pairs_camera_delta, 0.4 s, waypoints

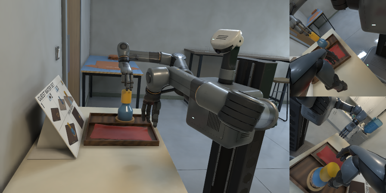R -99 -60 1301, -9 96 28, 27 29 -92, 73, tips 17 2 124, 28 91 125, 6 91 125, -13 40 66. L 35 106 977, -5 99 11, 16 12 -98, 73, tips 17 -2 124, 28 -91 125, 6 -92 124, -17 -91 121. Base. Camera 543, 9 -96 -28

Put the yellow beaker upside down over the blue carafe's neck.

R: position x=-1 y=-59 z=+25 rotation rx=+0.0 ry=+0.1 rz=-0.2 thumb thumb_x=+0 thumb_y=+0 thumb_z=+0 index index_x=+0 index_y=+1 index_z=+0 middle middle_x=+0 middle_y=+0 middle_z=+0 ring ring_x=+0 ring_y=+1 ring_z=-1 | L: position x=+0 y=+0 z=+0 grip=-1 thumb thumb_x=+0 thumb_y=+0 thumb_z=+0 index index_x=+0 index_y=+0 index_z=+0 middle middle_x=+0 middle_y=+0 middle_z=+0 ring ring_x=+0 ring_y=+0 ring_z=+0 | base forward=+0 left=+0 turn_left=+0.0
